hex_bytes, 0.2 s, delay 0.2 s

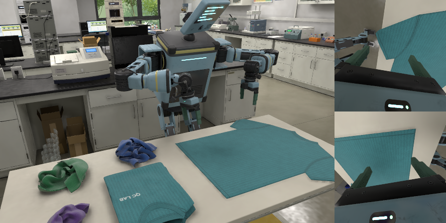R 112 549 1243, 16 98 -11, -48 17 86, 110. L 484 557 1544, -1 100 1, 39 1 -92, 110. Base. Camera 1516, -1 37 93, 100 3 0

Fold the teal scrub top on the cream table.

85A8A37E875A85C87F000800800800800800800000800800800
